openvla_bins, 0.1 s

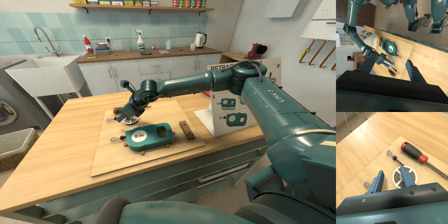R -204 17 510, -67 42 61, 31 -58 75, 45. L -330 -2 181, 71 41 58, -65 70 30, 80. Base. Camera 394, 0 -78 -62

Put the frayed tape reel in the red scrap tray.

132 125 133 128 128 128 105 128 128 128 128 128 128 185 128 128 128
